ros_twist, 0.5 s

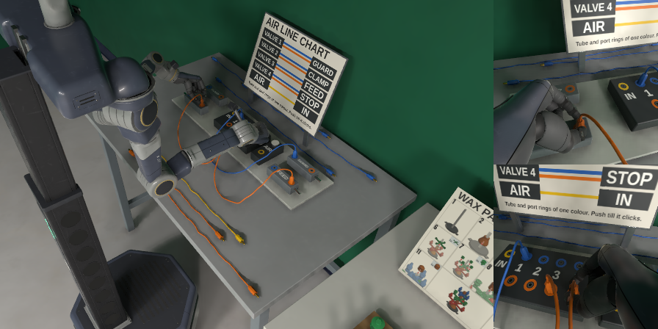R 552 -67 920, 5 58 -81, 100 -8 0, 2, tips 16 33 124, 16 57 125, 7 44 63, -10 41 57, -22 41 51. L 535 226 919, 6 -57 -82, -100 -9 -1, 3, tips 15 -35 124, 16 -60 125, 7 -45 63, -10 -44 55, -22 -42 50. Base. Camera -221 -1030 1980, 45 56 -70, 79 -61 1

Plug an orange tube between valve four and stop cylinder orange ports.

right_twist: {linear: {x: -0.002, y: 0.000, z: -0.023}, angular: {x: -0.01, y: -0.01, z: 0.00}}
right_gripper: {position: 0.000}
right_thumb: {thumb_x: 0.002, thumb_y: 0.027, thumb_z: -0.013}
right_index: {index_x: 0.006, index_y: -0.024, index_z: -0.014}
right_middle: {middle_x: 0.000, middle_y: 0.000, middle_z: 0.000}
right_ring: {ring_x: -0.002, ring_y: 0.003, ring_z: -0.001}
right_little: {little_x: 0.000, little_y: 0.000, little_z: 0.000}
left_twist: {linear: {x: 0.000, y: 0.000, z: 0.000}, angular: {x: 0.00, y: 0.00, z: 0.00}}
left_gripper: {position: 0.000}
left_thumb: {thumb_x: 0.000, thumb_y: 0.000, thumb_z: 0.000}
left_index: {index_x: 0.000, index_y: 0.000, index_z: 0.000}
left_middle: {middle_x: 0.000, middle_y: 0.000, middle_z: 0.000}
left_ring: {ring_x: 0.000, ring_y: 0.000, ring_z: 0.000}
left_little: {little_x: 0.000, little_y: 0.000, little_z: 0.000}
cmd_vel: {linear: {x: 0.000, y: 0.000}, angular: {z: 0.000}}
